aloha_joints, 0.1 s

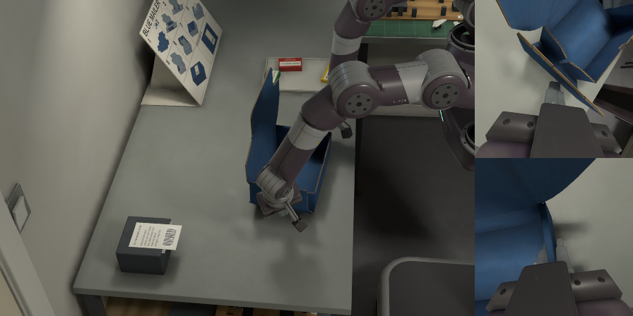R joints -17 51 43 79 31 -22 -7, 495 -103 24, 47 -7 -88, -14 -99 0, 13. L joints 14 64 14 74 40 43 -111, 509 202 81, 0 -45 -89, -89 -40 20, 0. Torso joints 809. Base. Camera 372 1323 1321, 15 -71 -68, -99 -14 -7
[0.247, 1.109, 0.246, 1.295, 0.700, 0.745, -1.931, 0.00, -0.292, 0.893, 0.753, 1.380, 0.544, -0.393, -0.123, 0.14, 0.809, 0.000, 0.000, 0.000]

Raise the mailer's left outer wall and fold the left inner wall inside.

[0.190, 1.066, 0.214, 1.365, 0.686, 0.734, -1.390, 0.32, -0.296, 0.911, 0.764, 1.362, 0.531, -0.418, -0.107, 0.09, 0.809, 0.000, 0.000, 0.000]
